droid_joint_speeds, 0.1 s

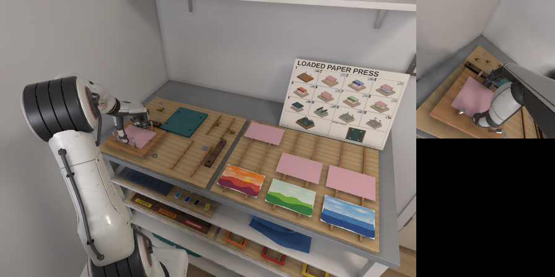R joints -27 15 107 -56 47 65, 639 197 61, 0 -1 -100, 94 -35 0, 89, tips 21 11 177, 34 122 178, 9 121 178, -14 57 91, -30 56 84. Torso joints 444. Base. Camera -159 -250 742, 75 12 -66, 11 -99 -5

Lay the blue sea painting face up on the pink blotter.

[0.00, 0.00, 0.00, 0.00, 0.00, 0.00, 0.34, 0.000, 0.000, 0.000, 0.000, 0.000, 0.000, 0.000, 0.000, 0.000, 0.000, 0.000, 0.000, 0.000, 0.000, 0.000, 0.000, 0.000, 0.000, 0.00]
